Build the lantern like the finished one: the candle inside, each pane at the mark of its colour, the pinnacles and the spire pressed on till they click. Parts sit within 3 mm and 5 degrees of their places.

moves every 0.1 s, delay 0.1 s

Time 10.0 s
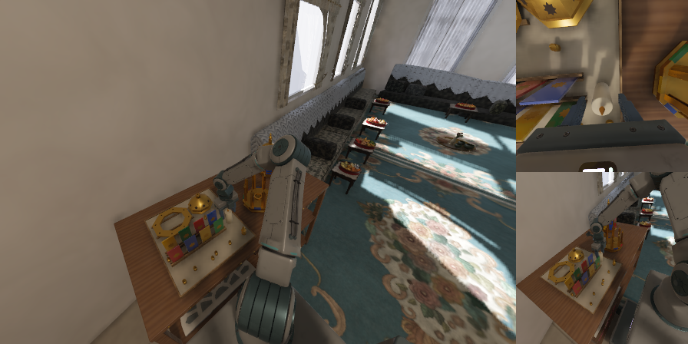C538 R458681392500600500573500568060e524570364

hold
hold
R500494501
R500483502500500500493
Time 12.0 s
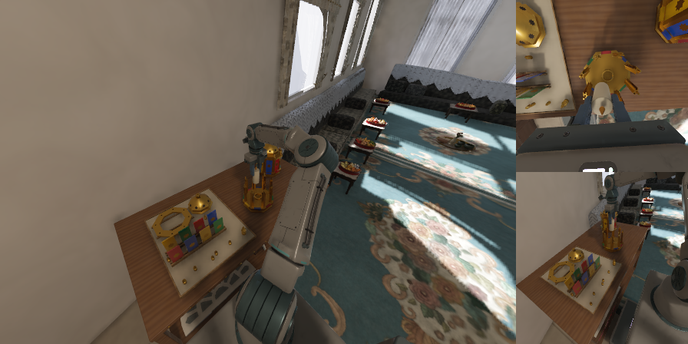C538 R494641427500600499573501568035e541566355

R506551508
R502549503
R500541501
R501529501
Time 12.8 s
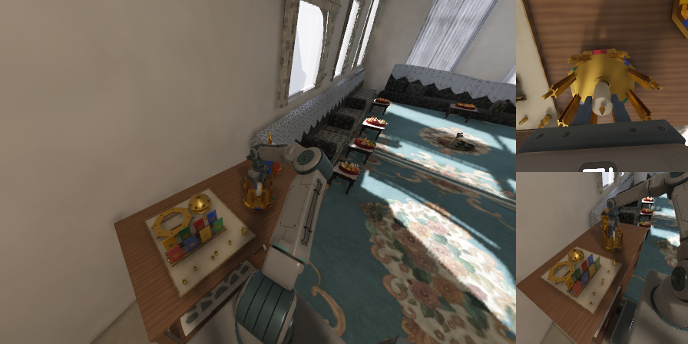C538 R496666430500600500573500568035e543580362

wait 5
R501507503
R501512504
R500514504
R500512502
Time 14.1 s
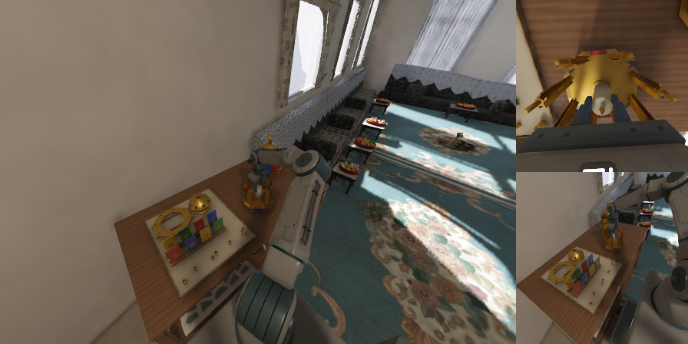C538 R496673431500600500573500568035e543584364

R500501501
hold
R501501502500500500513
R501501502
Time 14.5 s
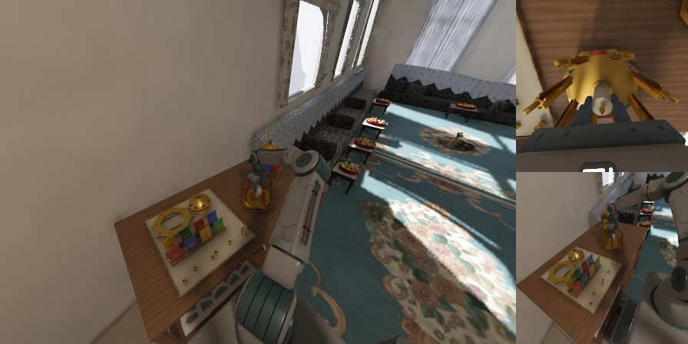C538 R496673431500600500573500568048e543584364

hold
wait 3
R500499502
R500488502
R500474502
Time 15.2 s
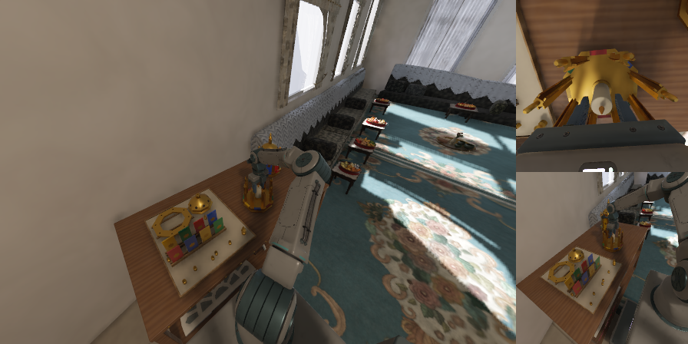C538 R496673431500600500573500568048e543584364

R500460500500502500500
R497453498500505500500
R493459493500511500500
R488470488500517500500e486461483
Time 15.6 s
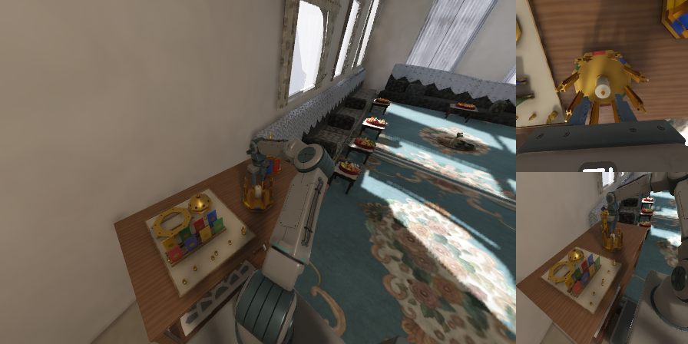C538 R495654429500600500578500562048e542573360

R485484484499520500500
R482492481500520500500
R481500480500520500500
R481503479500520501500
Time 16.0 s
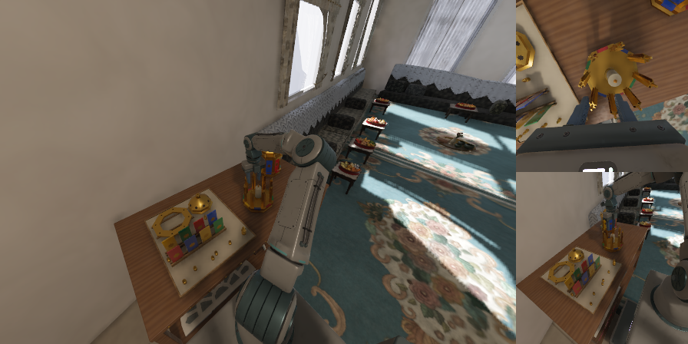C538 R488649421501600500593499538048e538564355

R481506480500520501500
R482506480500520500500
R481506479499520500500
R480506479499520501500
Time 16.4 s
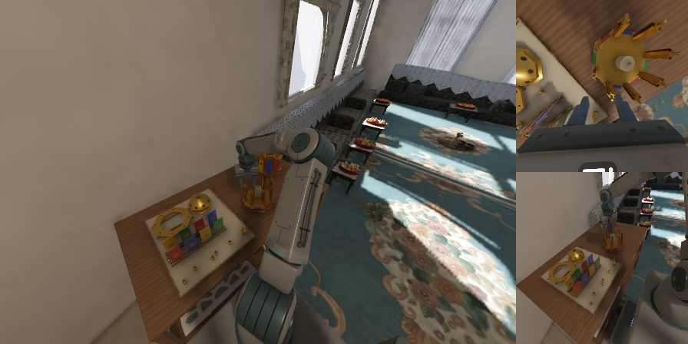C538 R480651412500600500599500510048e534559353

R481506480500521501500
R481506480500521500500
R481506479500520500500
R481506479500520500500e472478487
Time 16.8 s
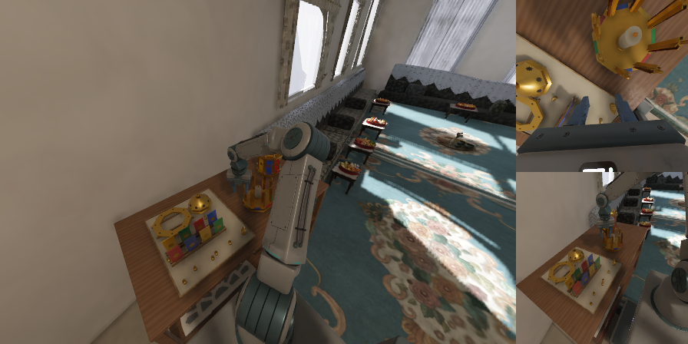C538 R472654403500600500598500481048e529553350

R481506479500520501500e471479487
R481506479500520500500e476484490
R481507479500520500500e481489493
R482507479500520500500
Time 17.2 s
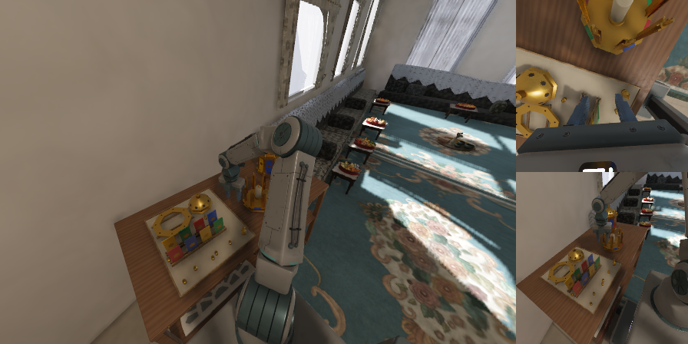C538 R465655395500600500590500457048e523550348

R481507479500520501500
R480507478500519501500e475488493
R477509475500517500500e476492496
R474511472500513500500
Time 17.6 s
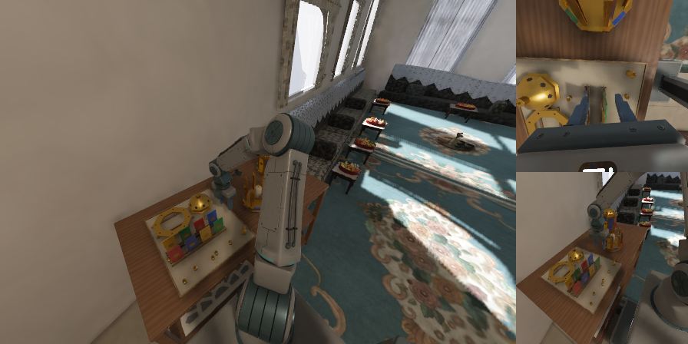C538 R456659384500600501573500432048e517547347

R476512474499507500500
R484511482e478497499
R493507492500501501500e485498500
R498503498e489497498
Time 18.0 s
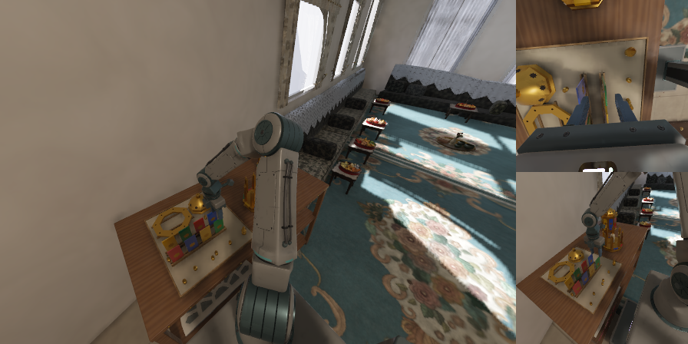C538 R448663375500600500568500427048e512548348

R500501500500500500500e489496497
Re488496496
hold
hold
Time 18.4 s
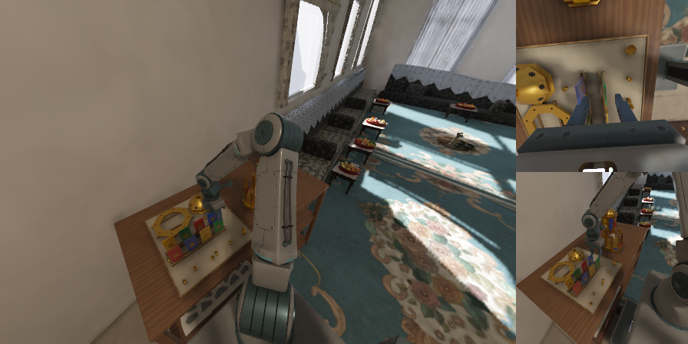C538 R448663375500600500568500427048e512548348

R501508501500500500482
R501517500e488506507
R501525499e491513514
R501526500e492515515
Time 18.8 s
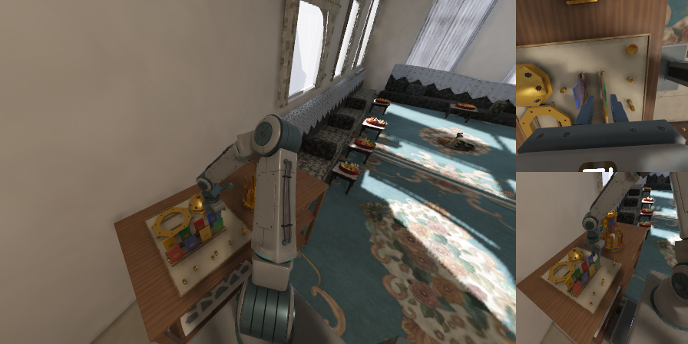C538 R448668375500600500568500427030e512552352

R501522500e491512512
R500515501e490507508
R501508501
hold
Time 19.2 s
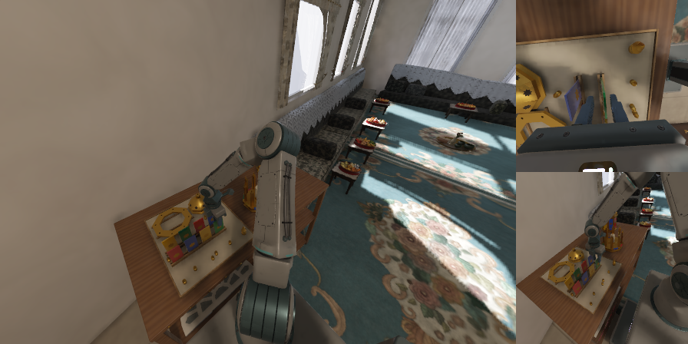C538 R448675375500600500568500427030e513557357

hold
hold
R500500501499500500470
hold
hold
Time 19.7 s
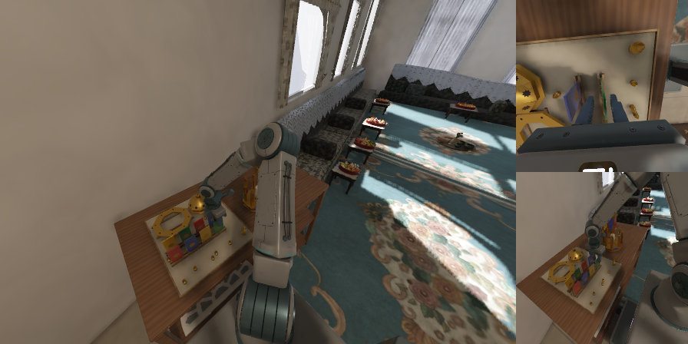C538 R448675375500600500568500427015e513557357

R501501501
R501499501
R501489501
R501476502500499500500
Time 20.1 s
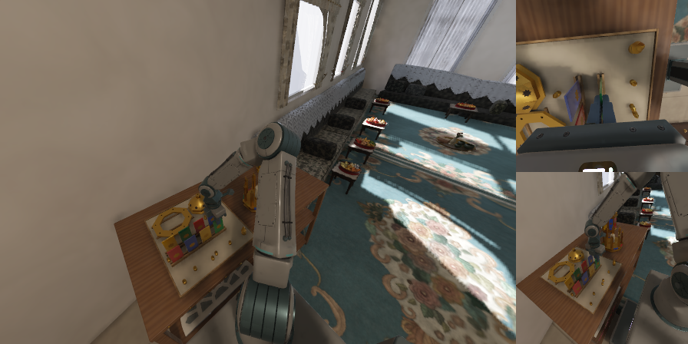C538 R448673375500600500568500427003e514557356

R503461506500495500500
R506452512500490500500
R511452520500486500500
R515456528500483500500
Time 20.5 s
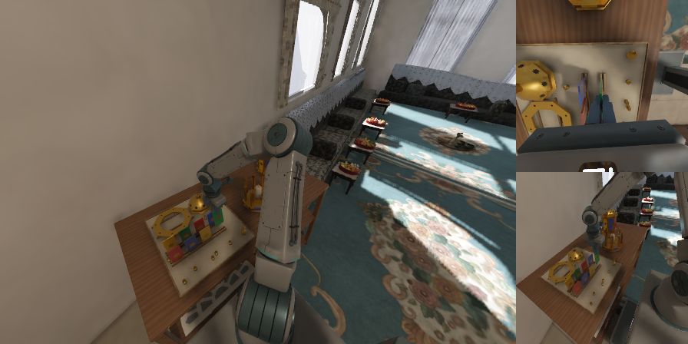C538 R450655379500600501577500436003e521550349

R519463536499481500500
R522469541499481500500
R523476545500481500500
R524480547500481500500
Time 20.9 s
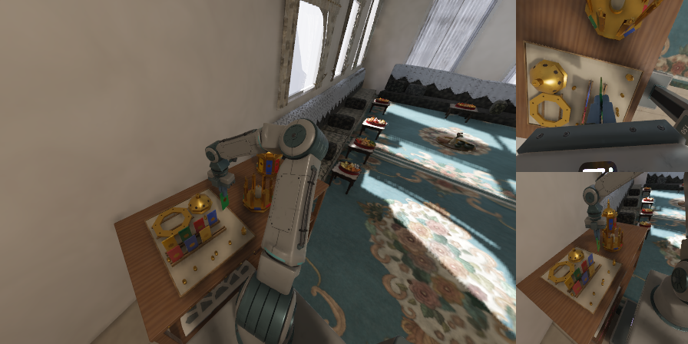C538 R459641395500600500591500458003e530553349

R525483548500481500500
R526485549500481500500
R526486550500481500500
R525488550500482500500
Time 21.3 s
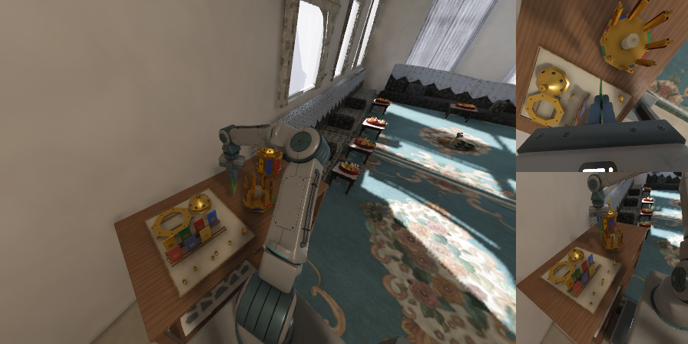C538 R469634414499600499599501484003e534562356

R524491547500487500500
R521496542501493499500
R515503529
R508509517
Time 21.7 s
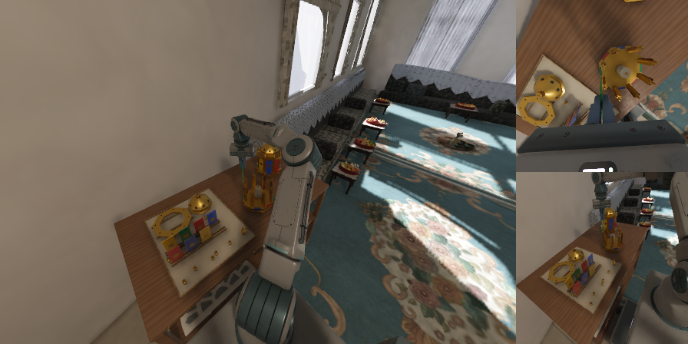C538 R477632430500600499600500497003e531570362

R503508507
hold
hold
hold
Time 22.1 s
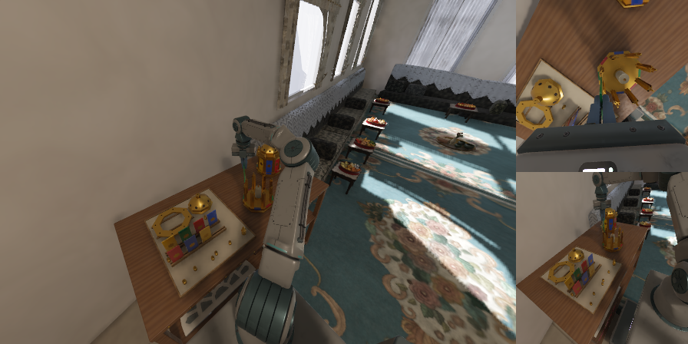C538 R478634431500600500600500497003e531571363

R501508501
R500514500
R500516500
R500513501
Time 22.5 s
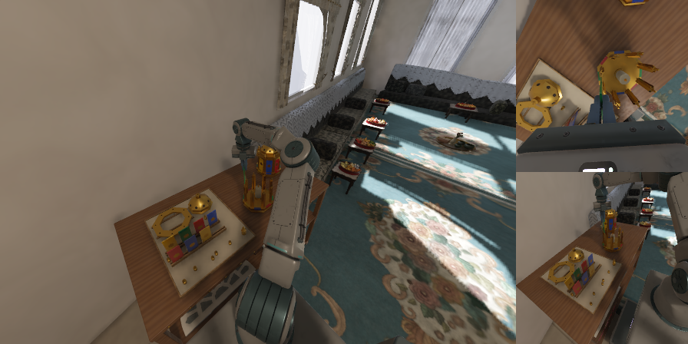C538 R477637431500600500600500497003e532572363

R501511502
R501509502
R500506502
hold
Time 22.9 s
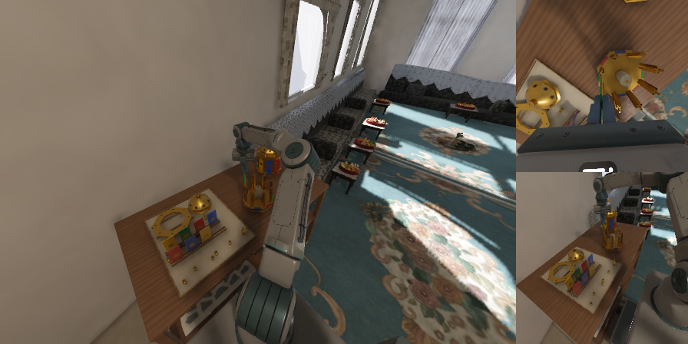C538 R478641431500600500600500497003e532573363

hold
hold
R500512501
R500524501
R501537502
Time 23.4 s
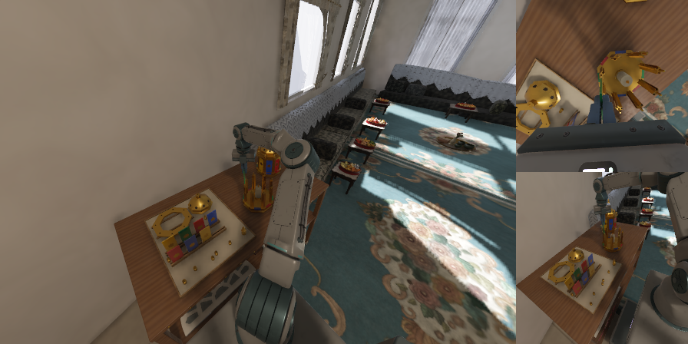C538 R477644431500600500600500497003e533575365

R501542502
R501544501
R500540501
R500531501
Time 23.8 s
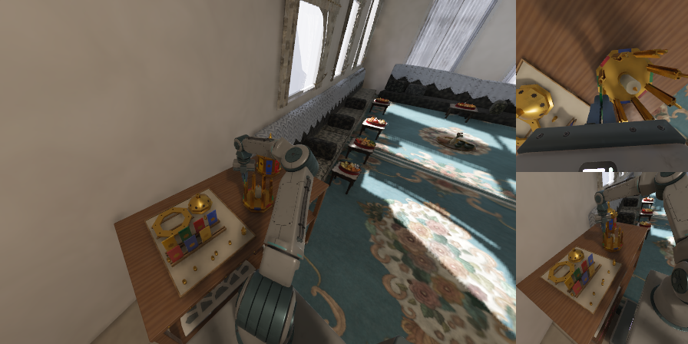C538 R478658431500600500600500496003e534581367

R500520502
R500510502
hold
hold
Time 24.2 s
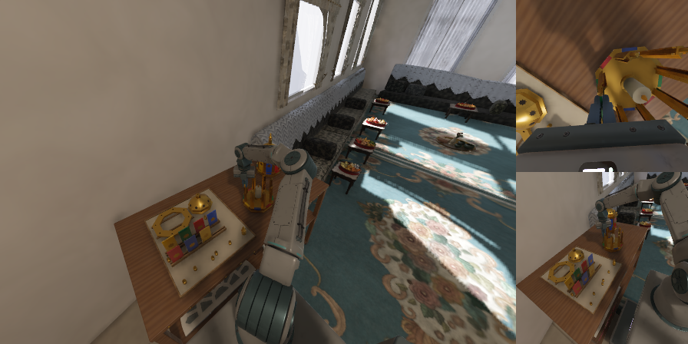C538 R477667431500600500600500496003e534585368

R501502501499500501527
hold
R501502502500500500500
R500501502
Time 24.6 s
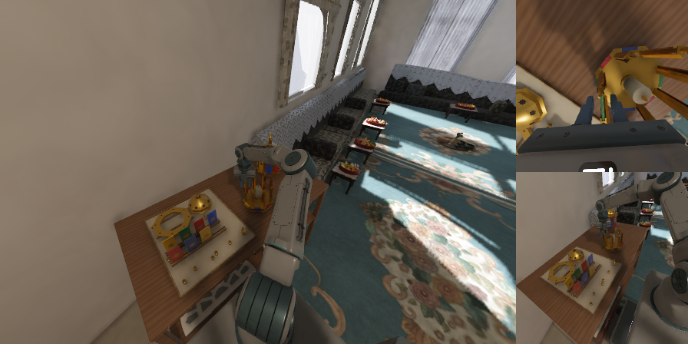C538 R478667431499600499600501496030e534585368

hold
hold
R500493501
R500481502
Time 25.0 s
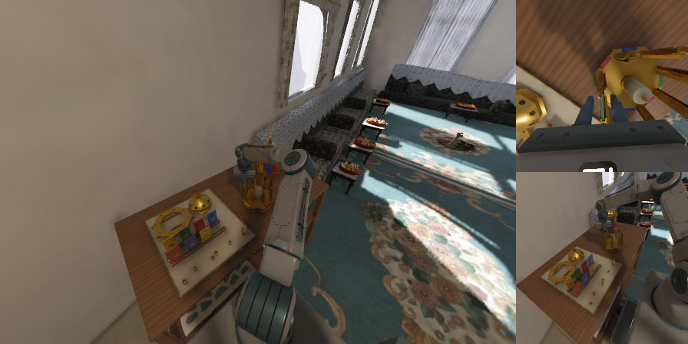C538 R478667431500600500600500496030e534585368

R500465501500501500500
R500452501500504500500
R499444500500508500500
R498442498500512500500
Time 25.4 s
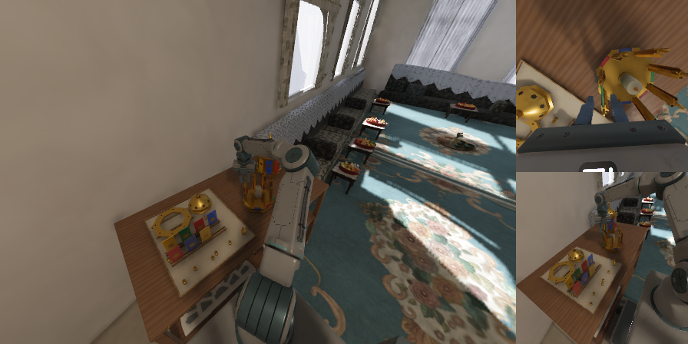C538 R477651431500600500600500493030e533576365

R493445493500515500500
R486450485500516500500
R477469476499516500500
R470496468499516500500
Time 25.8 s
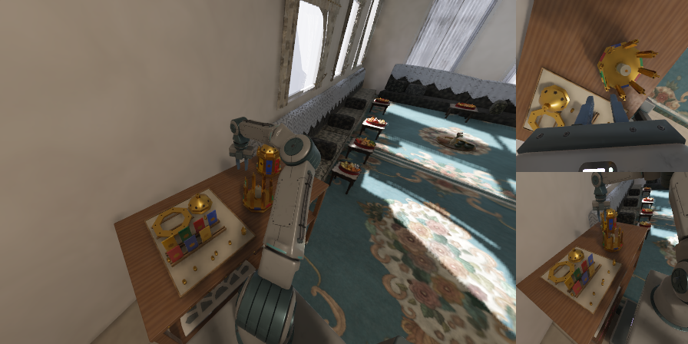C538 R473629426500600501596500472030e530564359

R467519463499516501500
R466527461500516501500
R466527461500517500500
R465527461500517500500
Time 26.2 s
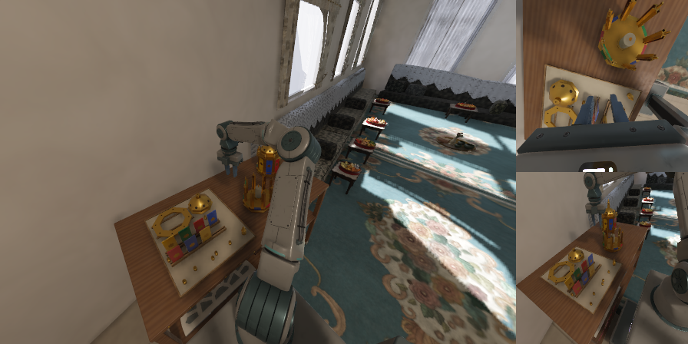C538 R460636410500600500587500451030e526558355

R465529462500516501500
R467532463500516501500
R470535466500514500500
R473539470500510500500
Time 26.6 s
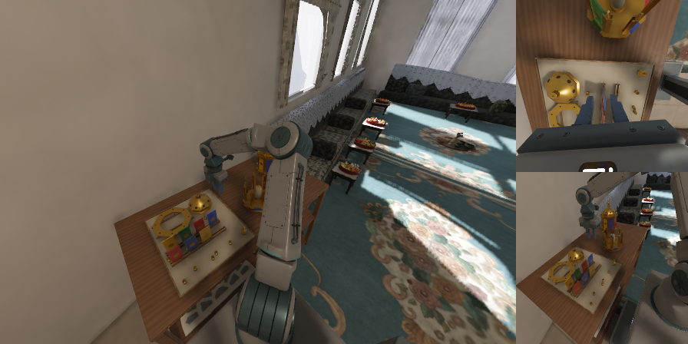C538 R445648394500600500573500432030e517555355

R480538478499506501500
R489532488
R495521496
hold
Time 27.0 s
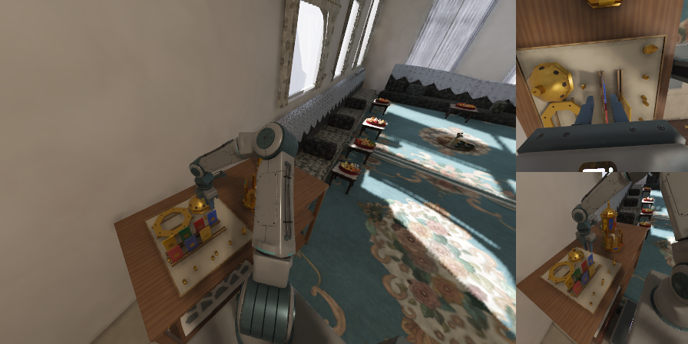C538 R439660386500600500568500427030e512558358

R500503500
hold
hold
hold
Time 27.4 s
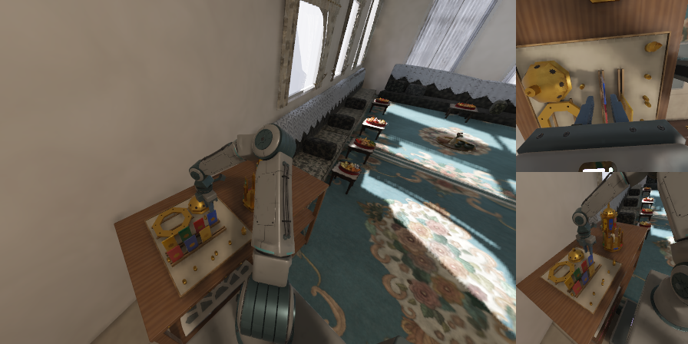C538 R438663386499600500568500427030e511559359

R501508501
R501516501
R501524501
R500525501
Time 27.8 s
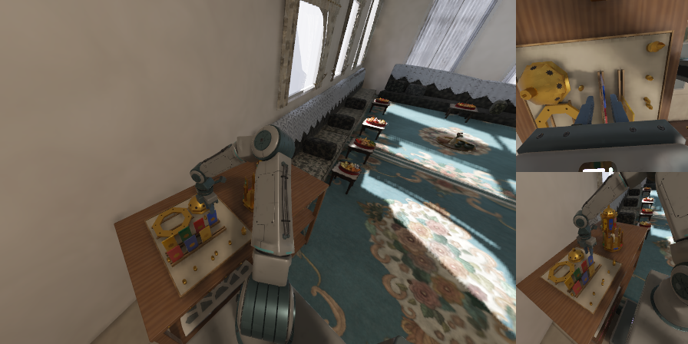C538 R438667386499600500568500427030e511560360

R500522501
R500515501
R501508501
hold
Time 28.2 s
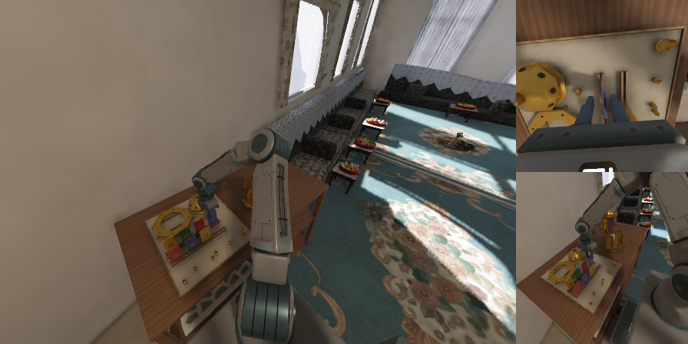C538 R438675386499600500568500427030e509565363

hold
R500501501500500500470
hold
hold
hold
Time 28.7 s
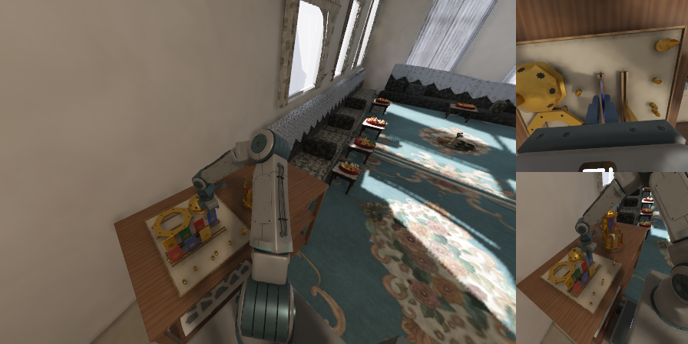C538 R438675386499600500568500427003e509565363

R501499501
R501488501
R502475502
R506462503500505500500
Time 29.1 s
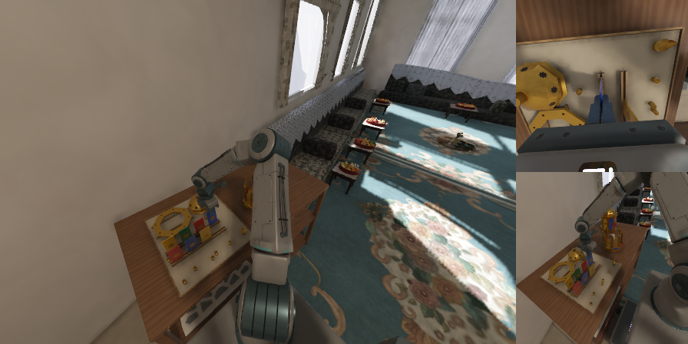C538 R438670386499600500568500427003e510562361

R511454506500510500500
R520452509500515500500
R529455513500517500500
R536462517499519500500
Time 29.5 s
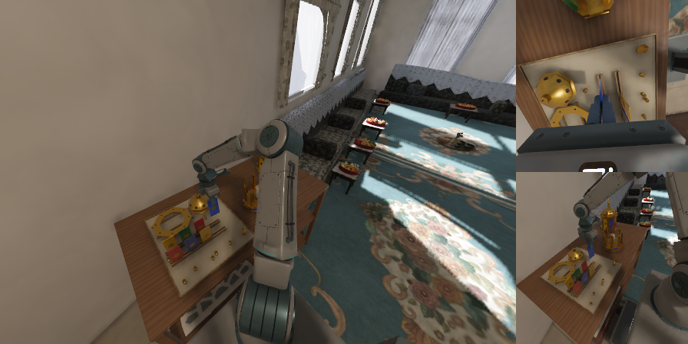C538 R444653388499600501556501417003e515554354

R541468519499519500500
R545475521500519499500
R547479521500519499500
R548483522500519500500
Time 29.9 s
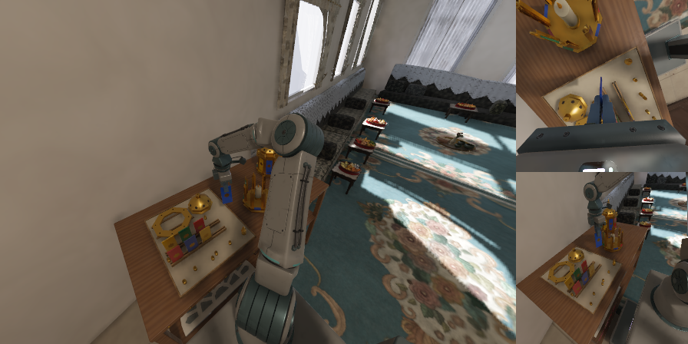C538 R463639397500600500529500404003e525546344

R550484523500519500500
R550486523500519500500
R549488523500518500500
R547492522500512500500
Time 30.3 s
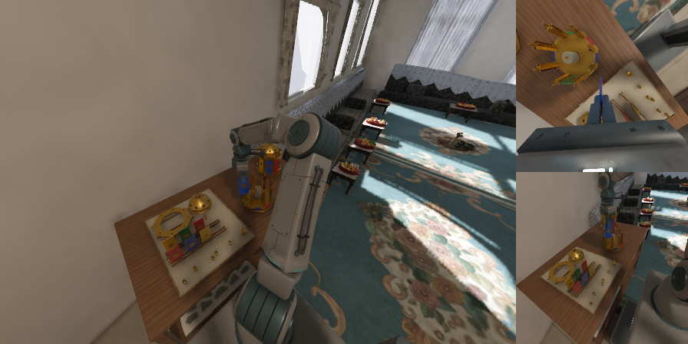C538 R483632406499600500502500400003e532545340

R542496520500506500500
R529503514
R515509508
R506508504
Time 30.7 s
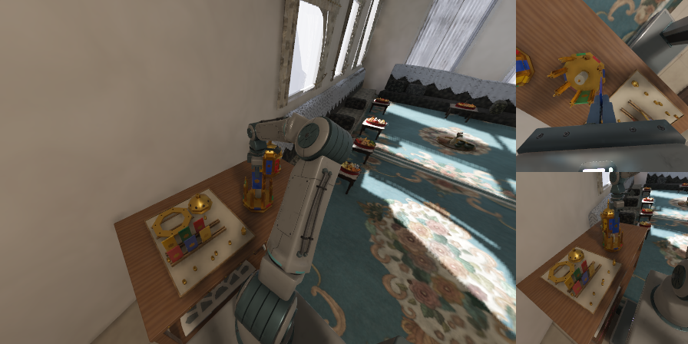C538 R495633411499600500497500400003e537548340

hold
hold
hold
R500508501
R500515501
